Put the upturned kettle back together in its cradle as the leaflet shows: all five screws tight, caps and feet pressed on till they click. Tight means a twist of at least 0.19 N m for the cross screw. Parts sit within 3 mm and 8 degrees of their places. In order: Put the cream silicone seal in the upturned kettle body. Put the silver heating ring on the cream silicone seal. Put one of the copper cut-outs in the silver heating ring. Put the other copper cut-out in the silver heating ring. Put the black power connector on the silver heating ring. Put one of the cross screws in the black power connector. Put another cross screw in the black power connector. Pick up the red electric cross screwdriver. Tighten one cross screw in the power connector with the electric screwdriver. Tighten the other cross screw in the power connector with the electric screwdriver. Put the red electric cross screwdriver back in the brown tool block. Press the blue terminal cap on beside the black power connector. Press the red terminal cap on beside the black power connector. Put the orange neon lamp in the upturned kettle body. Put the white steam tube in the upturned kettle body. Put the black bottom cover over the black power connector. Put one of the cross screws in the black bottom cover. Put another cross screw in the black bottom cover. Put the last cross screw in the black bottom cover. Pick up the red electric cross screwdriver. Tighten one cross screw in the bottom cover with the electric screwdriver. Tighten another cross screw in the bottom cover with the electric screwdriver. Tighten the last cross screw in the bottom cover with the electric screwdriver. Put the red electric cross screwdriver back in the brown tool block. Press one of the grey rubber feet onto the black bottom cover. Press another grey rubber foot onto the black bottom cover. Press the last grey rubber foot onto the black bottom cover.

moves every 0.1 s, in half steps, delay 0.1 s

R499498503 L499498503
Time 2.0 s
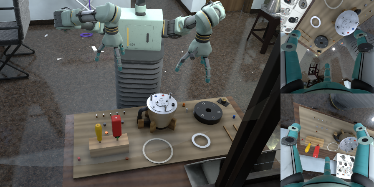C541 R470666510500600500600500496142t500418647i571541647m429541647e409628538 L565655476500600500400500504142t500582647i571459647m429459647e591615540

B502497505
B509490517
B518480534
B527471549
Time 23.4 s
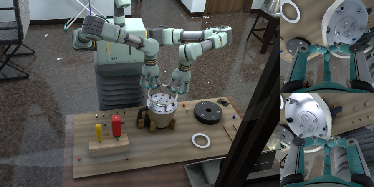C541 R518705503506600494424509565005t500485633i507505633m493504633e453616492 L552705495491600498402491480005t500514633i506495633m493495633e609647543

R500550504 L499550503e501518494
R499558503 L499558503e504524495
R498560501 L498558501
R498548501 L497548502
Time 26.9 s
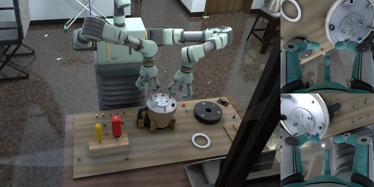C541 R516708505506600494424509564044t500470633i526515632m474515633e451616491 L556708495491600498402491480051t500532635i529483637m471483636e611648545

R401470475504500502500e405476489 L550524430501502494500t500526509i523487507m477487507
R379464470505500504500e383476487 L562542418500502493500t500527503i523487503m477487503
R368460467505500504500 L568552410500502493500t500517500
R363458466504500507500 L571562410500500493500t500509500m492495500
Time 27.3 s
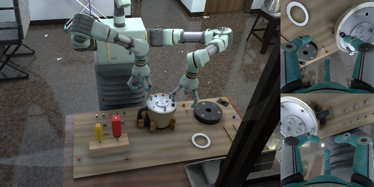C541 R501703501505600496424507565044t500470633i526515632m474515633e434611490 L564712484493600499402493481112t500564647i555468647m445468647e609650541

R363458466504500507500 L571568410500500493500t500503500
R365458467 L569576414500500493500
R369460469505500504500 L565582416500502493500
R380464472503500505500 L561588424
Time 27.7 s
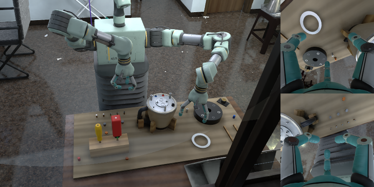C541 R478696494503600498424503565044t500470633i526515632m474515633e412609491 L577724469497600500402497481122t500569647i560466647m440465647e606654533

R395468476503500505500 L553592431498502494500
R420474482 L542590447
R442480487502500503500 L530582462500500496500
R465488494 L518566479
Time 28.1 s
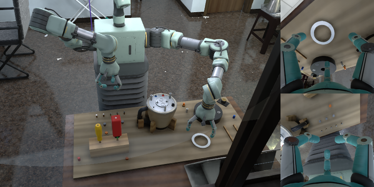C541 R464692490501600500424501565044t500470633i526515632m474515633e397609494 L585739459499600501402499482122t500569647i560466647m440465647e603662525

L507548489
L502528496
L500512500497500499500
L498502501
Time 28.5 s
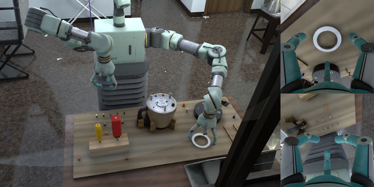C541 R462692489500600500424500565044t500470633i526515632m474515633e395609495 L586745457500600501402500481122t500569647i560466647m440465647e601665523

hold
hold
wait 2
L497518502t500489500i493504500m507504500
L495538503t500486500i490506500m510506500
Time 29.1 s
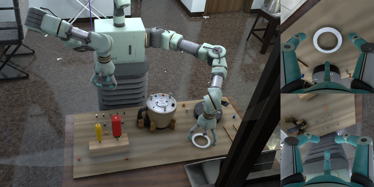C541 R462692489500600500424500565044t500470633i526515632m474515633e396609495 L586746457500600500402500482118t500566647i558466647m441466647e601666523

L495550503i490506500m510506500
L495546503i490506500m510506500
L497530502t500498500i496502500m504503500
Lt500497500i496502500m504503500
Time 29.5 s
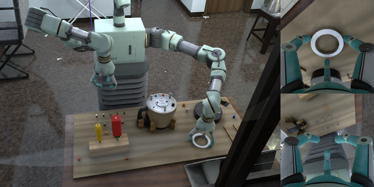C541 R462692489500600500424500565044t500470633i526515632m474515633e396609495 L586753457500600500402500482093t500555647i547473647m453473647e601670522

Lt500505500i498501500m502501500
Lt500501500i492505500m508504500
Lt500495500i486508499m514507499
Lt500491500i483509499m517509499
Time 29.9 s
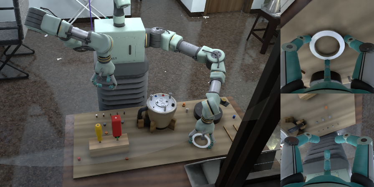C541 R462691489500600500424500565044t500470633i526515632m474515633e396609495 L586754457500600500402500481092t500556647i547474647m454474646e601670522

hold
hold
hold
L497484502500500500500
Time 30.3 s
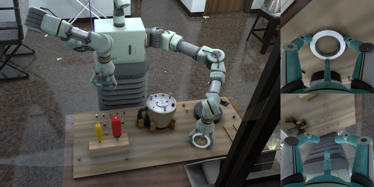C541 R462692489500600500424500565044t500470633i526515632m474515633e396609494 L586754457500600500402500481091t500556647i546475647m454474647e601670522

L497462502
L493426504e501456502
L488394507
L475370516
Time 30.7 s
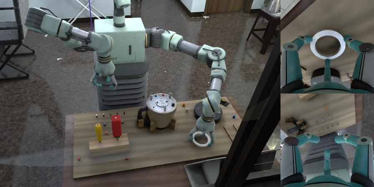C541 R462692489500600500424500565044t500470633i526515632m474515633e396609494 L585746458500600500402500482091t500556647i546475647m454475647e601665523

L464360525500502500500
L447360536
L435366543500504500500
L420376553
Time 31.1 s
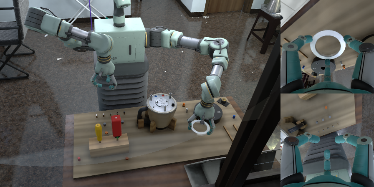C541 R462692489500600500424500565044t500470633i526515632m474515633e396609494 L579725462500600499402500483091t500556647i546475647m454475647e603653528

L410386559502504499500
L400398566503504501500
L393410570503506501500
L386424574
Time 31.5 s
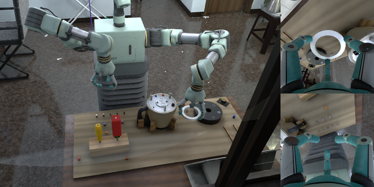C541 R462692489500600500424500565044t500470633i526515632m474515633e396609494 L564709471500600500401500485091t500556647i546475647m454475647e602644530

L381438578500506500500
L379456581500506500500i484506498m516507498
L379476581500506500500
L392502573500506500500
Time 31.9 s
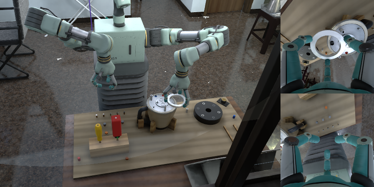C541 R462692489500600500424500565044t500470633i526515632m474515633e396609494 L543701484501600499401501488091t500556647i546475647m454475647e599639528

L411526561
L440540540
L466540524503502501500
L483528511
